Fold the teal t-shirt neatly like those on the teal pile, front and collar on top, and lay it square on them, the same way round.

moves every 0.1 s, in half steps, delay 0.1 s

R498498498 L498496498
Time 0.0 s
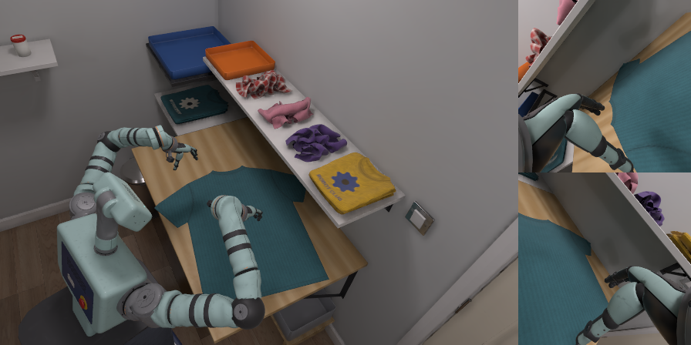C546 R507753438500600500575500567081t513490603i518589604m503590605e508733354 L444760516500600500425500433081t513510603i518411604m503410605e366749530

L490496511500496500500
L478496527500488500500
L467494544500482500500
L462492553500478500500
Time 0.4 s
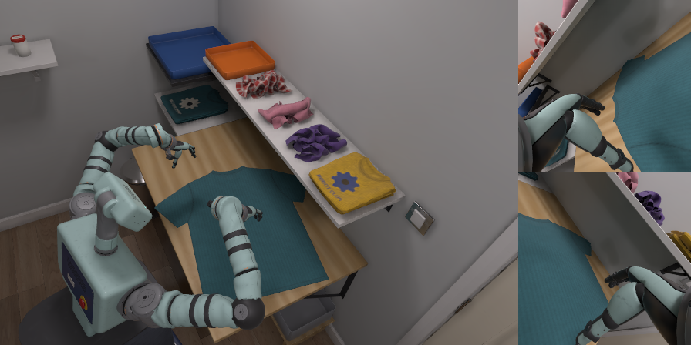C546 R507753438500600500575500567081t513490603i518589604m503590605e508733354 L440759522500600500431500428081t513510603i518411604m503410605e362748530

R498496500 L459492561500474500500
L454492566502472500500
L452492570502472500500e466506495
L449492573500470500500
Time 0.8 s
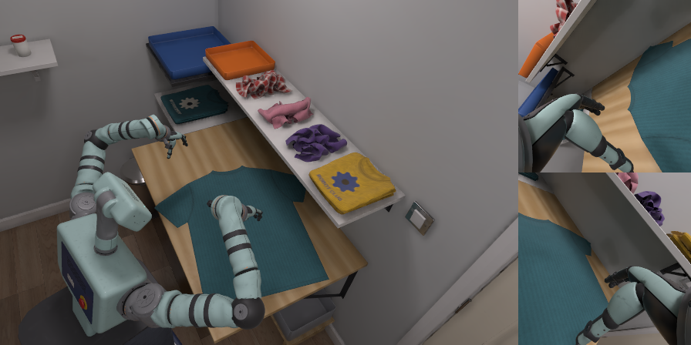C546 R507753438500600500575500567081t513490603i518589604m503590605e508733354 L431758537500600500447500415081t513510603i518411604m503410605e352748529

L446490577500468500500
L444490579502466500500
L444490581502466500500
L444490581502466500500
